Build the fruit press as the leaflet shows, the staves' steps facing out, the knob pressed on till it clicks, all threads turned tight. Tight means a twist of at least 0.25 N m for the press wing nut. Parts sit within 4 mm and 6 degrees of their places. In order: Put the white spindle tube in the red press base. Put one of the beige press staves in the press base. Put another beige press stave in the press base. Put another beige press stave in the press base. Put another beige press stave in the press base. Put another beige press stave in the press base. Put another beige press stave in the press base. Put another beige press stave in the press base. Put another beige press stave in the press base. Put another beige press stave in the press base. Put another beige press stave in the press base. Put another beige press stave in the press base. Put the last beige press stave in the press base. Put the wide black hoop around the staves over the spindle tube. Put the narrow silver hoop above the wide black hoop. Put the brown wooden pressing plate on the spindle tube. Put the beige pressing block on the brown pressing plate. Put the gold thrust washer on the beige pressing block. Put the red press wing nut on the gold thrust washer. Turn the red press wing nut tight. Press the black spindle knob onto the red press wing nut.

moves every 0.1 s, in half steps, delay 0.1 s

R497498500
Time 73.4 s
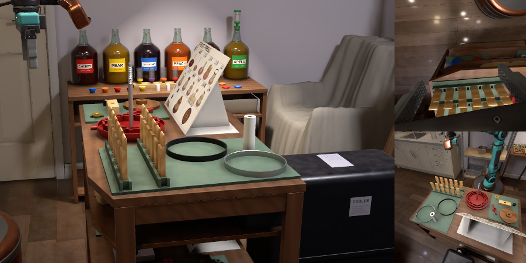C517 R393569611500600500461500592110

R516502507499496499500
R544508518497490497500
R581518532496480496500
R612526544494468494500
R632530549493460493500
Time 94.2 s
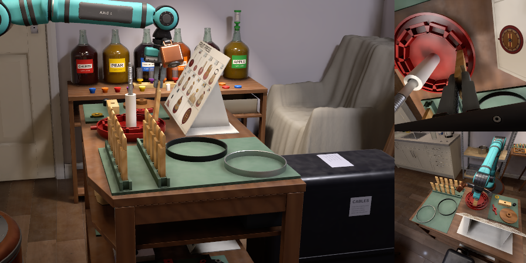C517 R467610725490599492597511522007

R490504496506500492500
R490506496506500492500
R490506496506500492500
R490506496507500493500
R490504496506500494500
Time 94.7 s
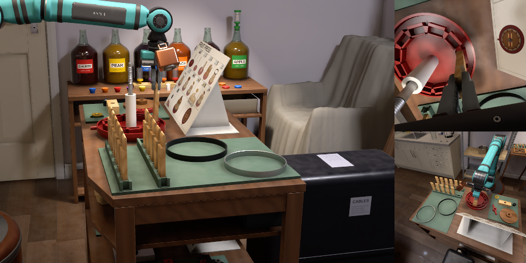C517 R465612723496600497597505522007

R492508497506500494500
R492508497504500496500
R494510497504500496500
R496510499
hold
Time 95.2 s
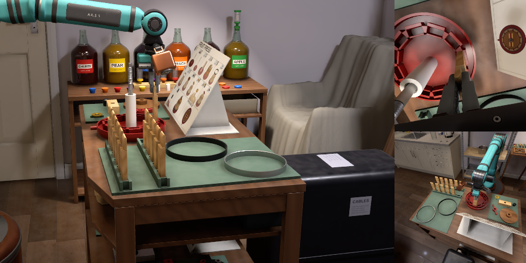C517 R464614723500600500598500522007

hold
hold
R497500500499500499513
hold
hold
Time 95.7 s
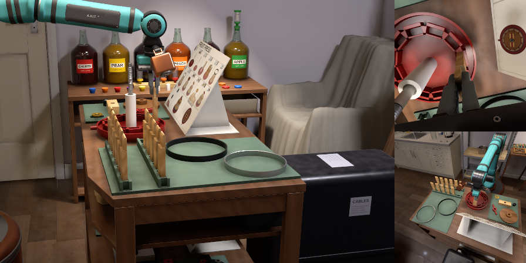C517 R464615722500600500598500522019

hold
R497486503
R497466503
R497442500500498500500
R497422497500492500500
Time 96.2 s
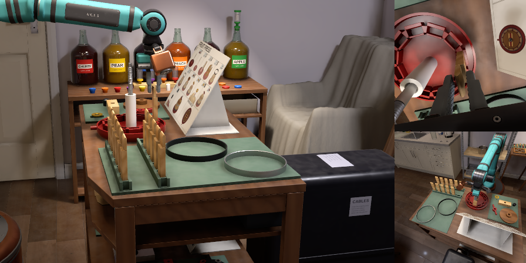C517 R464611723500600500597500522020

R492422486500478500500
R482436467500454500500
R469456446500428500506
R460478429500404500500
R456492419500388500500
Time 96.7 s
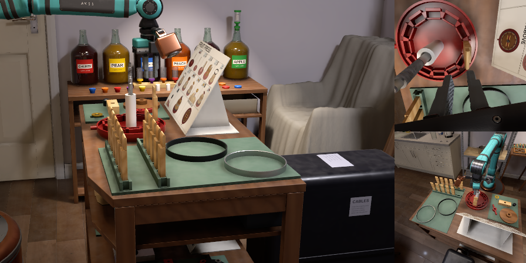C517 R460599715500600500582500557026

R458498418501378499500
R459500422501374499500
R460498426500374500500
R460500429499374499500
R463500429499374499500
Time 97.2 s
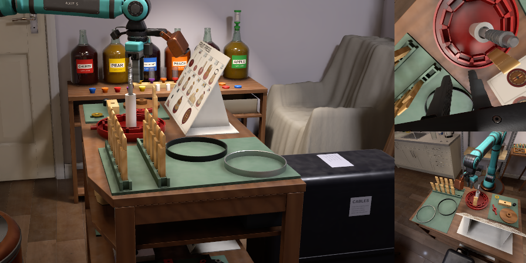C517 R451600698500600501504499600026

R462498431500374500500
R463498429500374500500
R463500429500374500500
R462500428500374500500
R459498425500376500500
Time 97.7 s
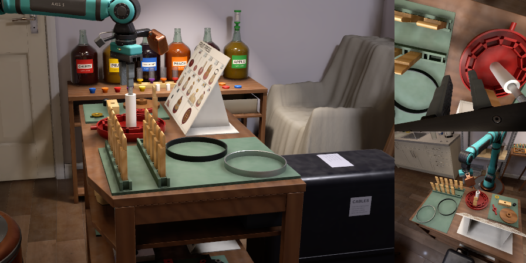C517 R444600683500600501422500562026

R458500421500378500500
R459506422499386499500
R463522432499400499500
R472538449497420500500
R482550470499446501500
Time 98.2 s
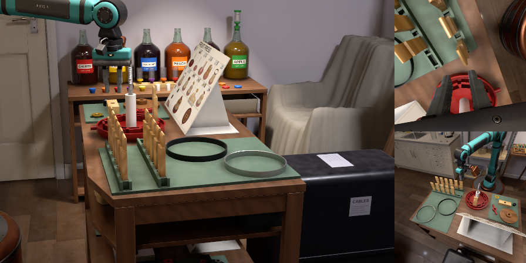C517 R436604667501600501401501487026

R492544486499470501500
R494528497
hold
hold
hold
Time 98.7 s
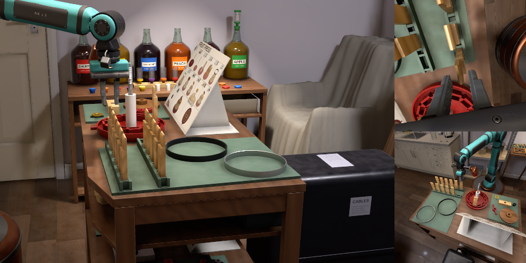C517 R435610666500600500403500474026

R500508500
R500522500500498500500
R500536500
R499540499
R497536500
R497528500500500500474
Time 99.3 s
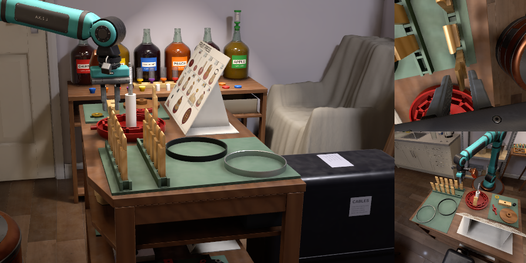C517 R435616665500600500404500473026

R499516501
R499506501
hold
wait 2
R499500501
R499482501
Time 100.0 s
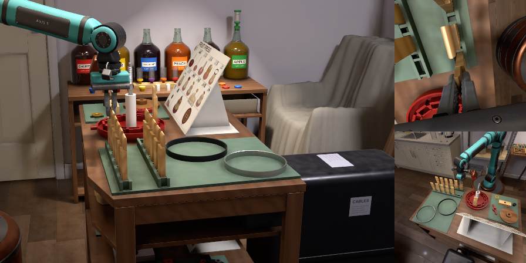C517 R435618665499600500404500473007

R499460501
R496434504500502497500
R493420510500506497500
R490428530500516497500
R486444554501526499500
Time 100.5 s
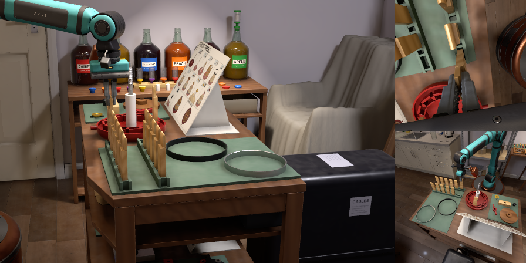C517 R435607667501600500403501477007

R477464588501542499500
R472476613501558496500
R468484632503572494500
R469488639503582492500
R473488643503590492500
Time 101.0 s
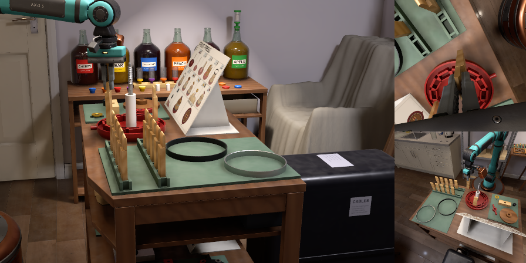C517 R430602690503600500402503520007

R480490644501594490500
R489488644501594490500
R499488643500594492500
R513488637499588493500
R526490630499580493500
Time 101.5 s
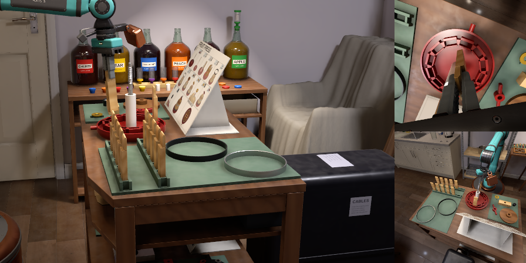C517 R429600720508600495438509578007

R538492615497566494500
R544494595497554494500
R538512566499542496500
R527530541500530497500
R514544520499520499500
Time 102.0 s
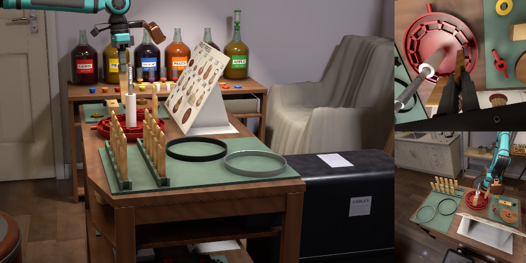C517 R437601739508599490473512596007

R504544507
R500532503500504500500
R497516500
hold
hold
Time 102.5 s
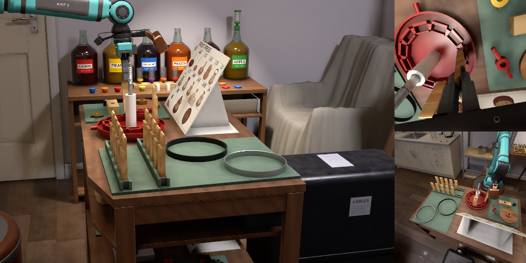C517 R438608740508599489477512597007

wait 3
R499498499
hold
hold
R499500499
R499506499
R497508500500502497500
R497508500
R496506501
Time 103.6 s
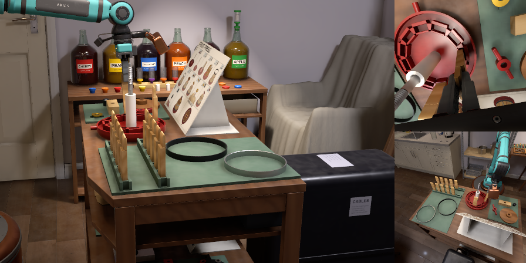C517 R438609740508599489478512597007

R496502501500500500500
R494500503
R493498501
R493500501501500501500
R497502497503500503500
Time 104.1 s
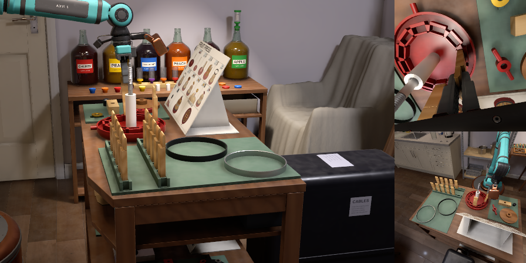C517 R437610740508599489478512597007

R501504496506500503500
R504504493506500506500
R506504492507500507500
R506504492508500506500
R504506490507500504500
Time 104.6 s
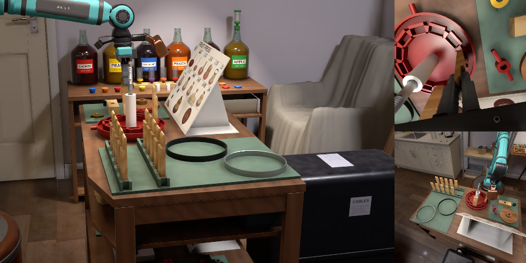C517 R438611739505600493478508597007

R503506492507500504500
R504506493506500503500
R504508493506500503500
R503508494506500503500
R501510496
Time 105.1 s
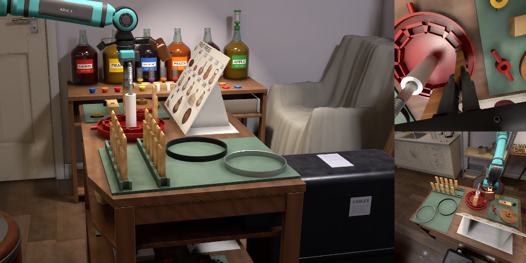C517 R439613738502600499477502597007

R500512497501500501500
hold
R499504499
hold
hold
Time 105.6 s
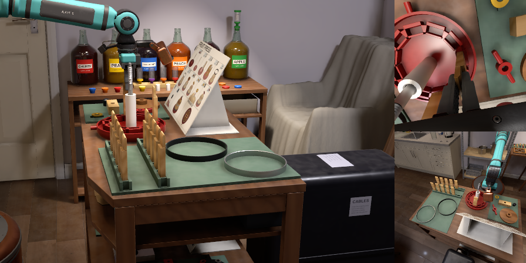C517 R440615737500600500477500597007

R499500499500500500513
hold
hold
hold
R497490500
R497470500
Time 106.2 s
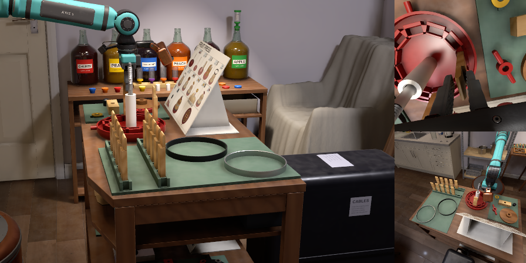C517 R440616737500600500477500597020

R497448500
R500426500500498500500
R506420494500494500500
R517432483500488500500
R534452463500478500500
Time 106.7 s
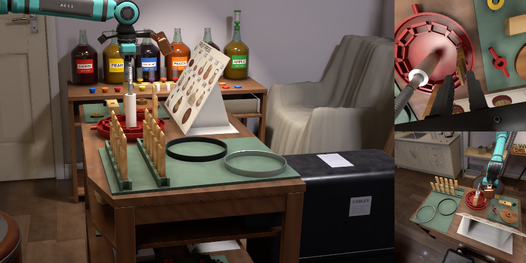C517 R440603737500600500475500597020

R555474436500464500500
R571490412500448500506
R572498388499434499500
R566500374499424499500
R554500361499416499500
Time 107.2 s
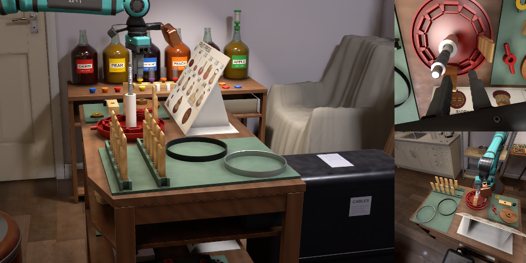C517 R453599720500600500444500583026

R545500356500410500500
R532500351500406500500
R524500351499408499500
R514500350497410500500
R508498350497416500500
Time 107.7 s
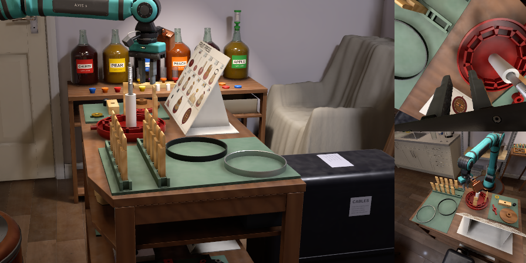C517 R462600689501600501405500531026

R504500354497424500500
R503506367497434500500
R501522397497450500500
R500536429499464501500
R500548463499480501500
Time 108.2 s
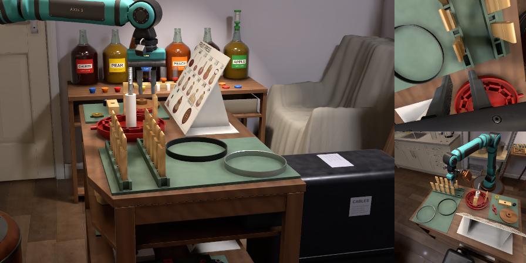C517 R463602661501600500402501481026

R499544484500490500500
R497528497
R496512501
hold
hold
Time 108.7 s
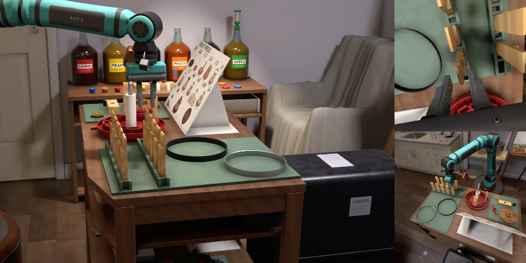C517 R463610657500600500403500474026

hold
hold
hold
R499496501
R497496503
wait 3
R499510501500498500500
R499522501
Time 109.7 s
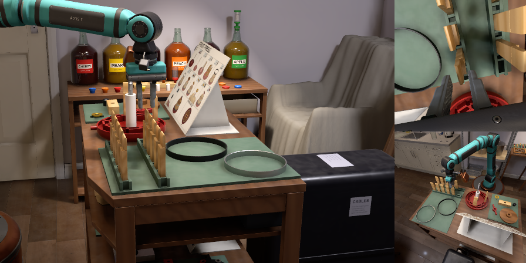C517 R463610658500600500403500474026

R500536500499498501500
R499540501499498501500
R499536501
R499528501499498499474
hold
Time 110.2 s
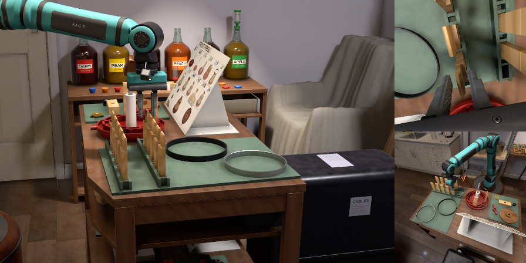C517 R463618658500600500404499473015

R496506501
hold
hold
hold
R499498501
R499480501
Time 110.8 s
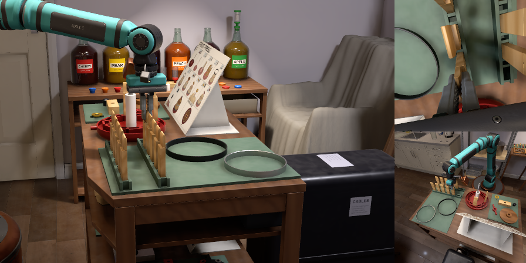C517 R463618658500600499404500472007

R499458501501502501500
R496430504500504500500
R494416511501510499500
R493420535500520497500
R490432564500532497500
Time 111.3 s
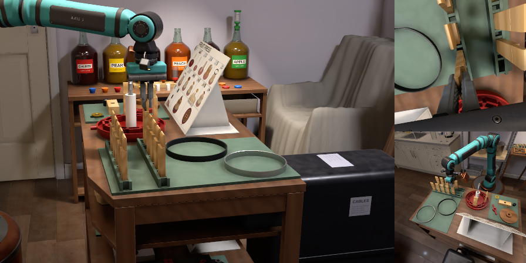C517 R463606660500600500403500478007

R486444596499550496500
R482450620499566496500
R479452634497582494500
R479454640497590494500
R479454640497598494500
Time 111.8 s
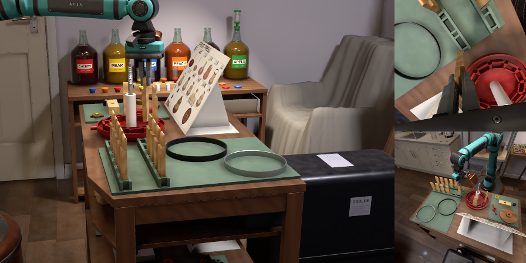C517 R460596684502600497404503527007

R477454639497602494500
R477456639496606496500
R477456639494606497500
R476458640494606497500
R476464637494602497500
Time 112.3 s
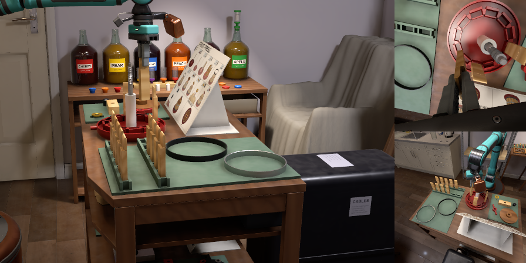C517 R456587714500600491450508586007

R477482627496590499500
R480508613496578501500
R483542591496568501500
R486568568496560501500
R489588542497554500500
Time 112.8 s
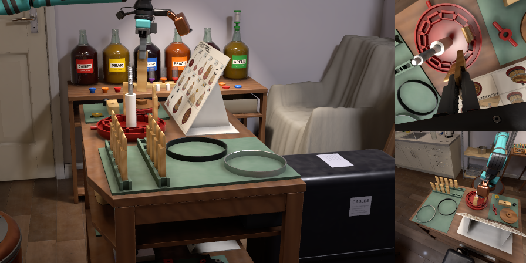C517 R453590737495599489507512599007

R492596523499546501500
R494586508499532501500
R497566503500518500500
R497538500
hold
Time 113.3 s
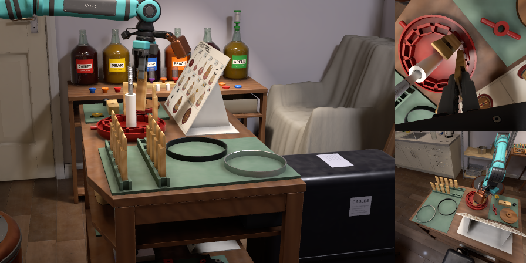C517 R452607740492599490528512595007

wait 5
R499498499
hold
hold
hold
hold
R499500501
R497502503500502503500
